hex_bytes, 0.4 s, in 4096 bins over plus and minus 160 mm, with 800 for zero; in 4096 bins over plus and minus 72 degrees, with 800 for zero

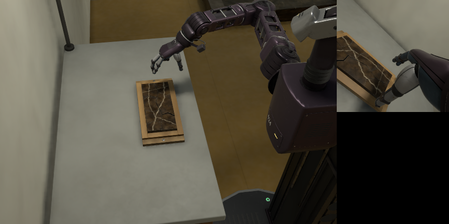R -1 898 1038, -8 100 -5, -97 -9 -21, 81, tips 13 -11 103, 20 89 104, 5 89 105, -8 34 55, -18 33 48. Base. Camera 1034, 0 74 68, 100 0 0

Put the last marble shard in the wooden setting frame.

8967976A48697CC8250008008008008008008008008008008008008007FC7FF80C800800800
